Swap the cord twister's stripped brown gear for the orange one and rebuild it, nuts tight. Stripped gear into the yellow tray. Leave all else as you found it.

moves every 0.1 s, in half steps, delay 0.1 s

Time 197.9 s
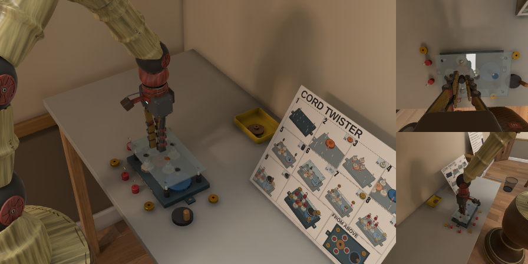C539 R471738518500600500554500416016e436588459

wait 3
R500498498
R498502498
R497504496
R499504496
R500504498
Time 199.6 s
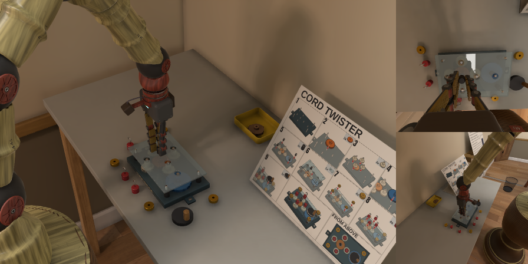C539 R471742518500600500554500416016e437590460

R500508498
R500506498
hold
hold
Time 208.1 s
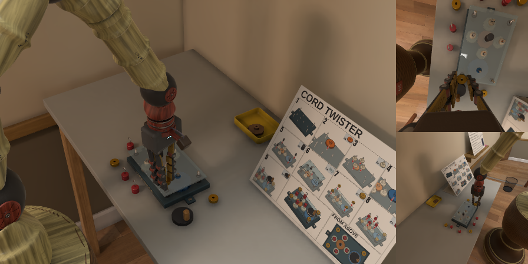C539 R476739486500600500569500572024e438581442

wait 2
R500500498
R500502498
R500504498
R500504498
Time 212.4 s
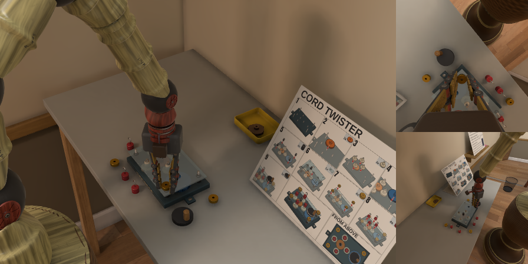C539 R476743486500600500402500522024e440584445

R499498496500538500508
R497498496500504500500
R497498496500468500500
R500498498500440500500
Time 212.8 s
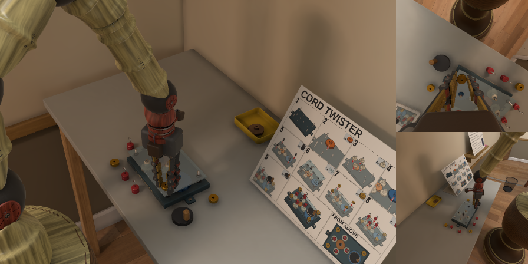C539 R476744486500600500409500540029e440584445

R500496498500416498500
R500496498500400498500
R500496498500392500500
R500498498498392500500
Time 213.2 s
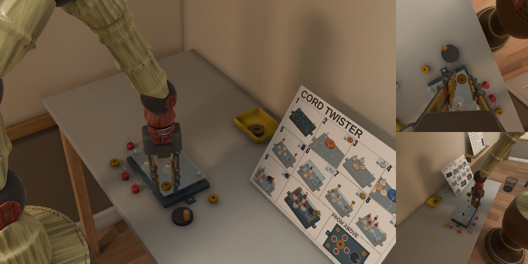C539 R476744486500600500403500477032e440584445

R500498498500392498500
R500496498500392498500
R499496496500392500500
R499496496500390500500
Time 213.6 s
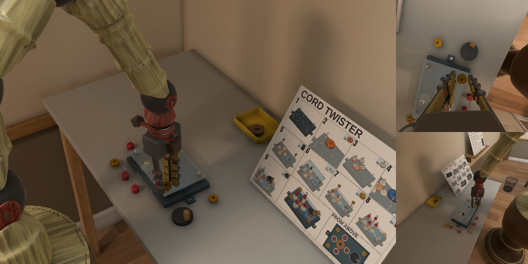C539 R476744486500600500450500414032e440584445

R500498498500390500500
R500496498500392498500
R498496498500392498500
R497496496498392498500
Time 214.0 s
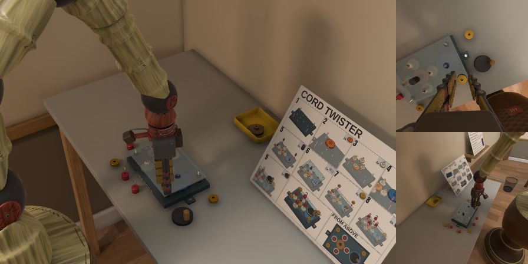C539 R476744486500600500528500404032e440584445

R499498496498392498500
R500498498500392500500
R500496498500392500500
R500496498500392498500
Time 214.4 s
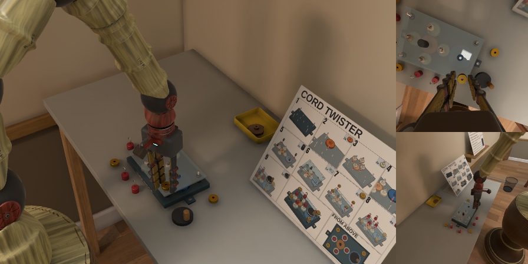C539 R476744486500600500589500454032e440584445

R500496498500392498500
R500496498500392500500
R500496498500392500500
R499498496500392498500
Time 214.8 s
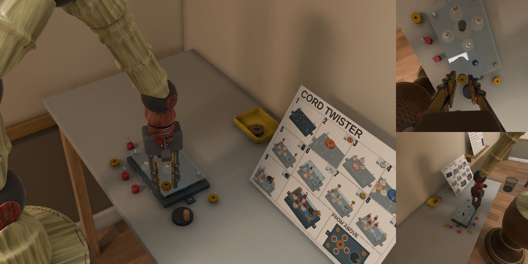C539 R476743486500600500595500532032e440584445

R499498496500392498500
R498496498500392498500
R500496498500392498500
R500496498500392498500
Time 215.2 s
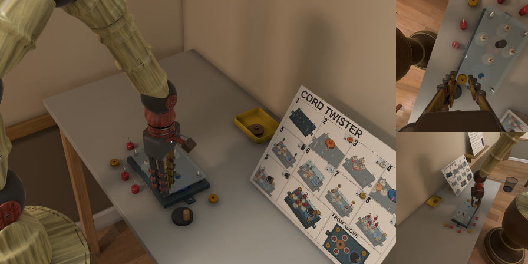C539 R476743486500600500543500590032e440584445

R500496498500392500500
R500496498498394500500
R499498496500406498500
R498498498500426498500
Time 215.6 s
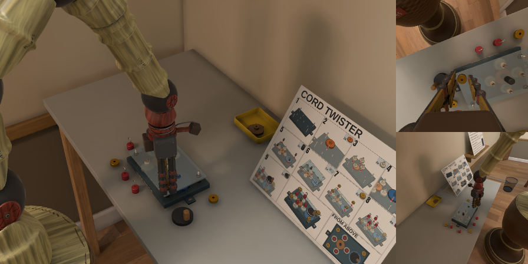C539 R476743486500600500466500594032e440584445

R497496496500458500500
R500496498
hold
R500498498500500500468
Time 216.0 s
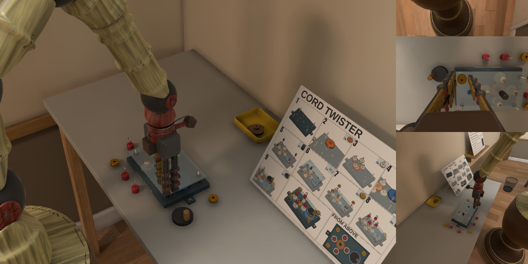C539 R476744486500600500442500582032e440584445

hold
hold
hold
hold
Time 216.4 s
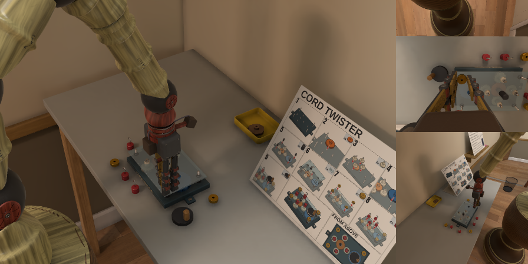C539 R476744486500600500442500582025e440584445

hold
hold
hold
R499496496500530500500
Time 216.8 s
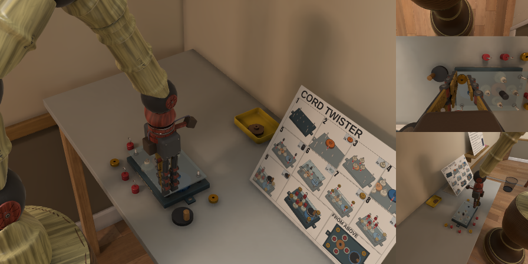C539 R476744486500600500442500582024e440584445

R499496496500562500500
R499496496502586500500
R499496496502600500500
R499496496502606502500
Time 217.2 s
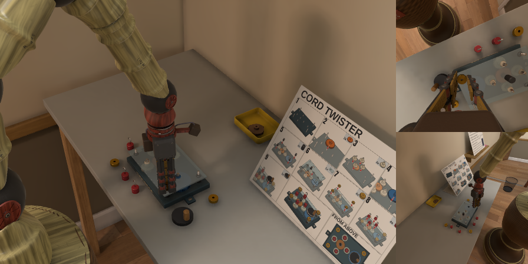C539 R476744486500600500488500599024e440584445

R499496496502608502500
R499496496500610502500
R499496496500610502500
R499496496502608502500
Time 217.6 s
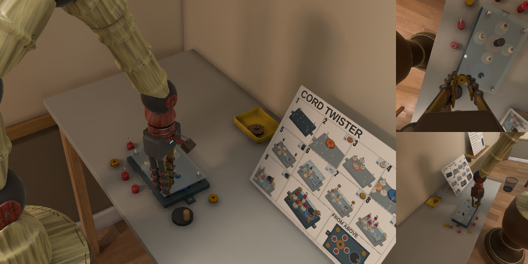C539 R476744486500600500563500577024e440584445

R497496496500608500500
R497496496500610500500
R497496496500610502500
R497498496502608502500
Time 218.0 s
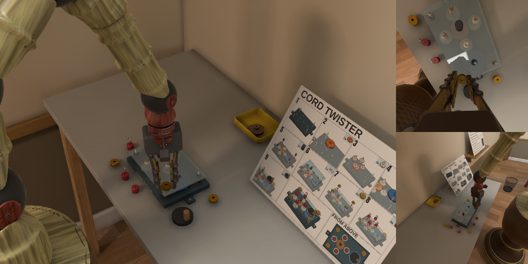C539 R476744486500600500600500507024e440584445

R497498496502608502500
R497498496500610502500
R497498496500610502500
R497498496502608502500
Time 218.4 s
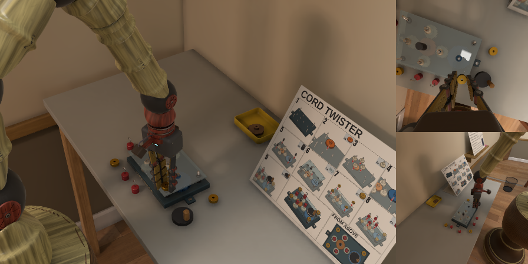C539 R476744486501600500574499433024e440584445

R497498496502608502500
R497498496502608502500
R497498496502610502500
R497498496502610502500
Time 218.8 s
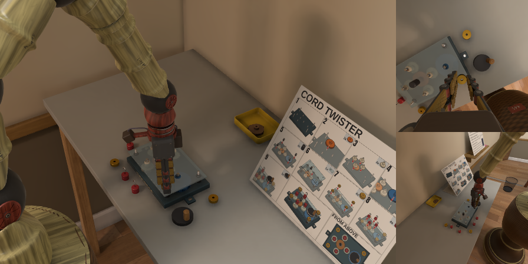C539 R476744486501600500503500400024e440584445

R498498498502608502500
R498498498502608502500
R498498498502610502500
R498498498502610502500
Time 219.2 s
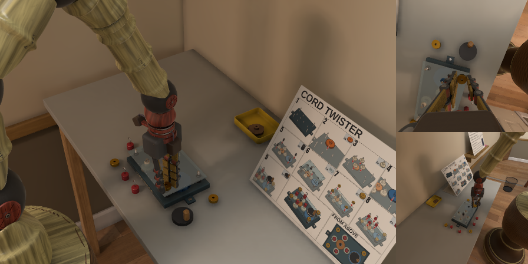C539 R476744486500600499429500429024e440584445

R498498498502608500500
R498498498502608500500
R498498498502606502500
R498498498502594502500
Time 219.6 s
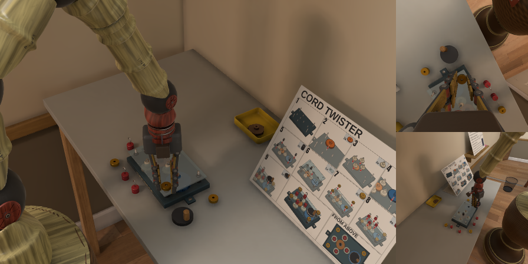C539 R476744486500600500400500502024e440584445

R500498498500574500510
R500498498500540500508
R500498498500504500500
R500498498500468500500
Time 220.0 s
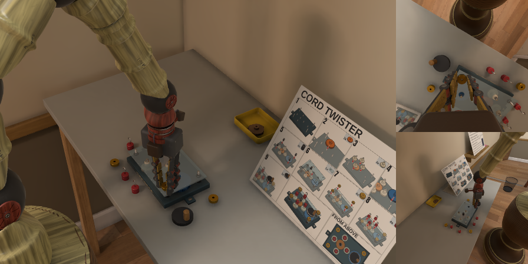C539 R476744486500600500410501544025e440584445

R500498498500440500500
R499496496500416500500
R499496496500400500500
R500496498500392500500
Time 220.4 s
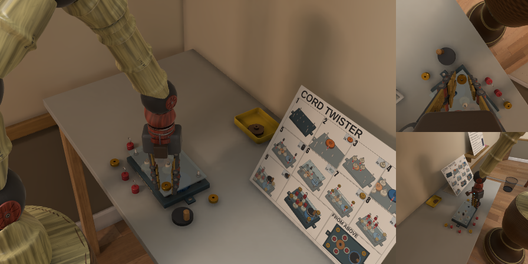C539 R476744486500600500400500496032e440585445

R498496498500392500500
R498496498500392500500
R499496496500392500500
R499496496500392498500
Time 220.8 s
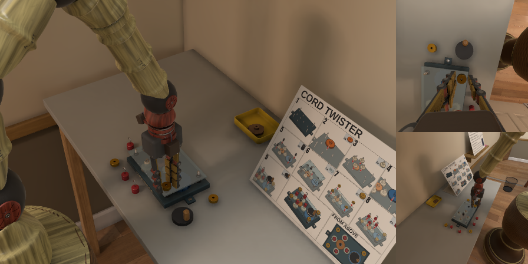C539 R476744486500600500433500425032e440584445

R500498498500392498500
R500498498500392500500
R500496498500392500500
R500496498500392498500
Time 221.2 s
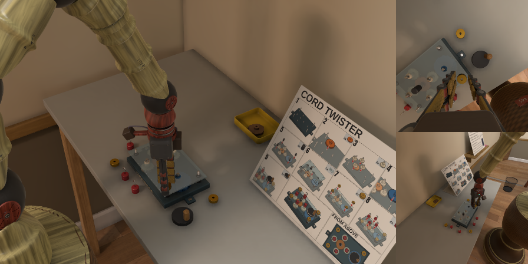C539 R476744486500600500508500400032e440585445

R499496496500390498500
R499496496498390500500
R500496498498392500500
R500498498500392498500
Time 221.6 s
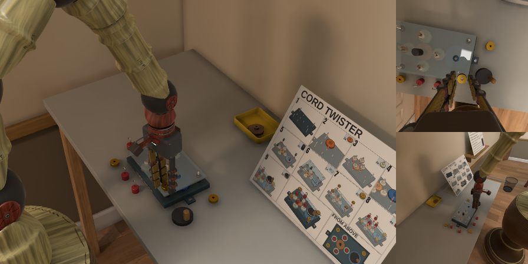C539 R476744486500600500578500437032e440584445

R500498498500392498500
R498496498500392500500
R500496498500392500500
R499496496500392498500
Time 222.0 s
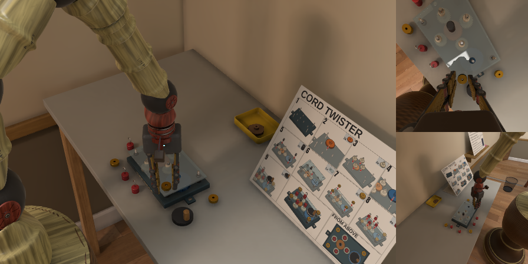C539 R476744486500600500599500512032e440584445

R499496496500392498500
R498496498500392500500
R500498498500392500500
R500498498500392498500
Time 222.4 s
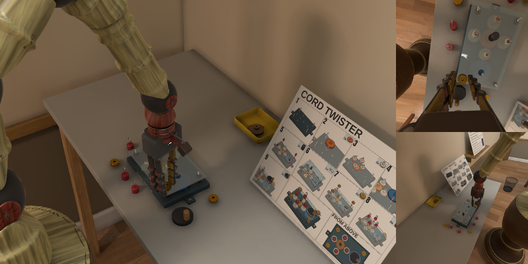C539 R476744486500600500560500580032e440584445

R500496498500392498500
R500496498500392498500
R500496498500394500500
R497496496500408500500
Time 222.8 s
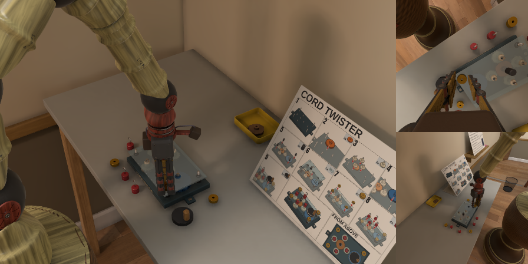C539 R476744486500600500484500599032e440584445

R500496498500426500500
R499498496500456500500
hold
hold
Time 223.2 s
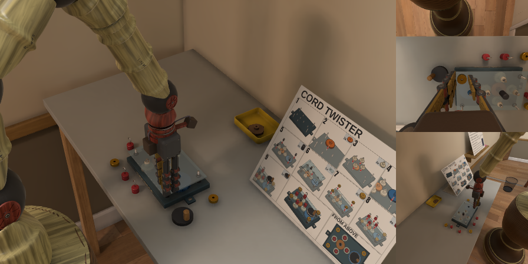C539 R476744486500600500442500582032e440584445

R500496498500502500468
hold
hold
hold
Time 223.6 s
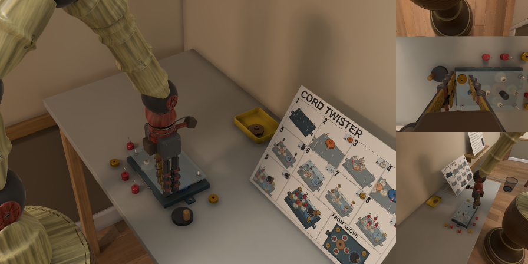C539 R476744486500600500443500582031e440584445

hold
hold
Re508494511
hold
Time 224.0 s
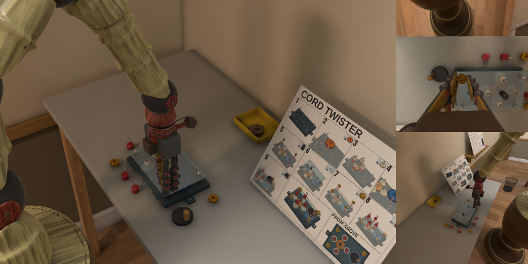C539 R476744486500600500443500582024e440584445

hold
hold
R499496496500528500500
R499496496500560500500
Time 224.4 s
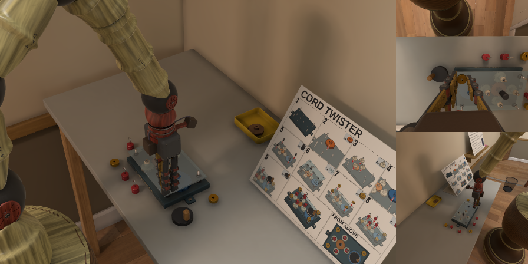C539 R476744486500600500445500583024e441584445

R499496496500586500500
R499496496500602500500
R499496496502608500500
R499496496502610500500
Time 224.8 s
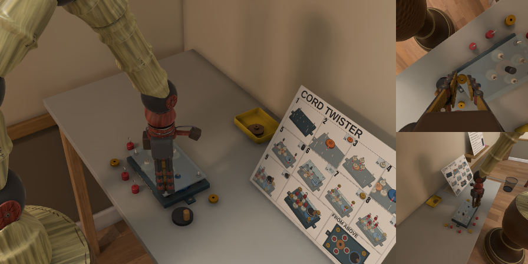C539 R476744486500600500507500600024e441584445

R499498496500610502500
R499498496500610502500
R499498496502610500500
R497498496500610500500
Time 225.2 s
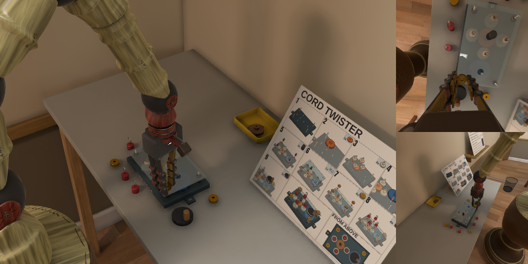C539 R476744486500600500577500563024e441584445

R497498496500610502500
R497498496502610502500
R497498496502608502500
R497498496500608502500
